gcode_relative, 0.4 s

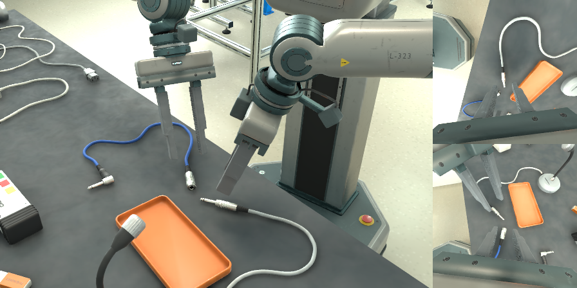R 601 41 77, 28 38 -88, 82 -58 0, 42. L 614 142 76, 13 -33 -94, 93 37 0, 42. Camera 1125 499 608, -64 -48 -60, -60 80 0

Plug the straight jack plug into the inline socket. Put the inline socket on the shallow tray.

T1 G91 G1 X0.0 Y1.0 Z-8.1 A0.7 B-0.1 C-3.3 S41.9
T2 G91 G1 X0.9 Y-1.2 Z-7.9 A-0.1 B-0.3 C-1.8 S42.0
